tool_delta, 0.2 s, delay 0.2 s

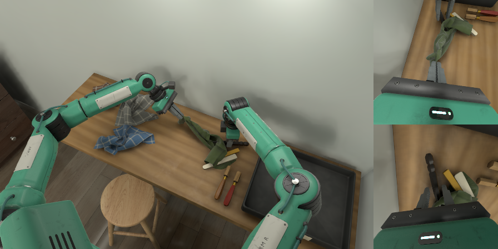R 179 897 584, 1 100 0, -7 0 -100, 32. L -26 853 680, 64 74 -23, -42 9 -90, 2. Base. Camera 927, 0 80 60, 100 0 0

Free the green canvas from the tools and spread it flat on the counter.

R500500514500500500501 L500500500500500500498 B500500500
